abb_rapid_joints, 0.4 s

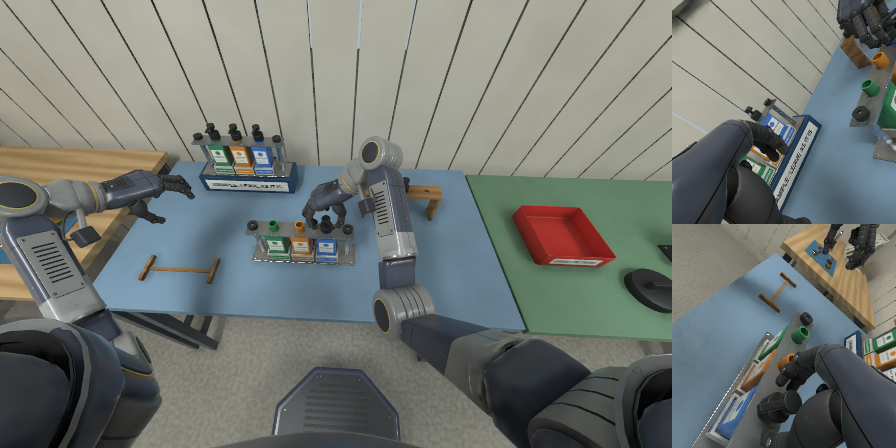R joints -28 46 15 73 26 -105 -65, 494 51 152, 0 0 -100, -2 100 0, 47, tips 15 16 125, 24 77 125, 6 77 125, -10 40 66, -21 39 60. L joints 69 41 -25 92 71 -95 -58, 472 412 225, 34 -8 -94, -73 61 -31, 70, tips 15 -4 124, 24 -89 126, 6 -89 125, -10 -40 66, -21 -39 60. Torso joints 609. Base. Camera 109 6 662, 60 3 -80, 5 -100 0
T_ROB_R: MoveAbsJ [-27.7,45.6,14.8,73.2,26.3,-105.4,-65.2], vmax, fine, tool0;
T_ROB_R: g_MoveTo 46.7;
T_ROB_R: Set_thumb [15.0,15.6,124.6];
T_ROB_R: Set_index [23.6,77.3,125.2];
T_ROB_R: Set_middle [5.9,77.3,125.1];
T_ROB_R: Set_ring [-9.8,40.5,66.4];
T_ROB_R: Set_little [-21.1,38.7,59.8];
T_ROB_L: MoveAbsJ [68.6,40.7,-25.4,91.8,70.6,-95.1,-57.6], vmax, fine, tool0;
T_ROB_L: g_MoveTo 70.1;
T_ROB_L: Set_thumb [15.2,-4.1,124.3];
T_ROB_L: Set_index [23.7,-89.1,125.6];
T_ROB_L: Set_middle [6.5,-89.4,125.1];
T_ROB_L: Set_ring [-9.7,-40.4,65.7];
T_ROB_L: Set_little [-21.3,-39.2,59.6];
Set_torso [608.7];
Set_base [0.0,0.0,0.0];

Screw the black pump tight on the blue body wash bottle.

T_ROB_R: MoveAbsJ [-27.6,45.0,14.8,72.9,26.4,-104.6,-65.7], vmax, fine, tool0;
T_ROB_R: g_MoveTo 46.5;
T_ROB_R: Set_thumb [14.7,16.3,124.6];
T_ROB_R: Set_index [23.6,78.2,125.2];
T_ROB_R: Set_middle [5.8,78.2,125.1];
T_ROB_R: Set_ring [-9.8,40.8,65.8];
T_ROB_R: Set_little [-20.9,38.6,59.8];
T_ROB_L: g_MoveTo 70.4;
T_ROB_L: Set_thumb [15.3,-4.3,124.4];
T_ROB_L: Set_middle [6.3,-89.5,124.8];
T_ROB_L: Set_ring [-9.7,-40.4,65.9];
T_ROB_L: Set_little [-20.7,-39.2,58.9];
Set_base [-0.1,0.0,0.0];
